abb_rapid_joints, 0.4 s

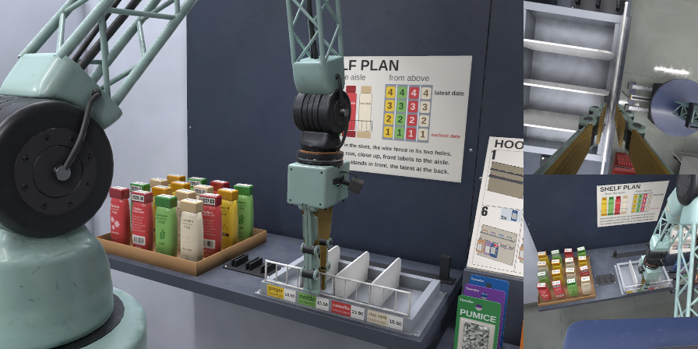R joints 9 38 130 0 12 81, 596 -88 58, 0 0 -100, -100 0 0, 20. Torso joints 160. Base. Camera -309 -500 453, 84 51 -18, 52 -86 2
MoveAbsJ [8.8,37.6,130.4,-0.4,12.0,81.4], vmax, fine, tool0;
g_MoveTo 20.0;
Set_torso [160.3];
Set_base [0.0,0.0,0.0];

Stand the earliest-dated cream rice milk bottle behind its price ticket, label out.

MoveAbsJ [8.8,36.1,130.4,-0.4,13.6,81.4], vmax, fine, tool0;
Set_base [-0.1,0.0,0.0];
